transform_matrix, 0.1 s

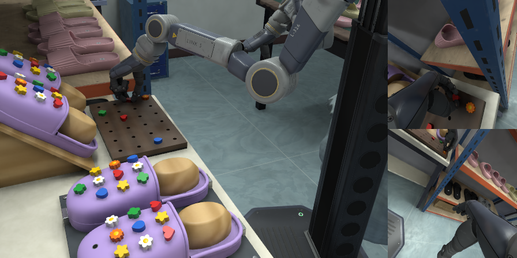R 139 -288 12, 0 0 -100, 100 0 0, 96, tips 15 -12 123, 21 106 124, 4 106 125, -13 107 122, -28 104 102. L 537 -75 33, 0 0 -100, -93 36 0, 10, tips 15 -34 124, 24 -58 125, 7 -59 125, -9 -40 64, -21 -39 57. Base. Camera 456 934 523, -8 -86 -51, -100 9 1
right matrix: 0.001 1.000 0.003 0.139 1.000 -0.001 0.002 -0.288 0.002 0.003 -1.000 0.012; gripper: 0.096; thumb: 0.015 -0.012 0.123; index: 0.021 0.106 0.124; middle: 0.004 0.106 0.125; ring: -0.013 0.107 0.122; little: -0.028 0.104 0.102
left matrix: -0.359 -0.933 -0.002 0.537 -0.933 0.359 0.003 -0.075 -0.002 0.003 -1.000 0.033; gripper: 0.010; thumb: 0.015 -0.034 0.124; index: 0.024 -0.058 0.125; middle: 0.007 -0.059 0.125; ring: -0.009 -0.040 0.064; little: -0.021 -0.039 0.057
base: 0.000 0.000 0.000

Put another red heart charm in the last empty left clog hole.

left matrix: -0.359 -0.933 -0.001 0.537 -0.933 0.359 0.003 -0.076 -0.002 0.002 -1.000 0.033; gripper: 0.000; thumb: 0.016 -0.040 0.122; index: 0.023 -0.056 0.124; middle: 0.007 -0.057 0.124; ring: -0.009 -0.040 0.062; little: -0.021 -0.039 0.055
